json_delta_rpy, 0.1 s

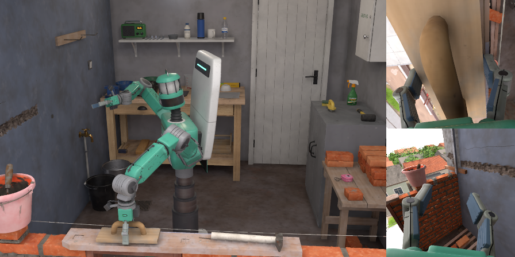R 473 -130 1273, 79 61 0, 58 -74 -35, 56. L 386 798 972, 0 0 -100, -30 -95 0, 88. Base. Camera 450 2291 1881, -21 -93 -30, -98 22 -1

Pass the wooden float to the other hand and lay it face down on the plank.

{"left": {"position": {"x": -0.1, "y": -0.2, "z": -1.7}, "grip": 0.67}}
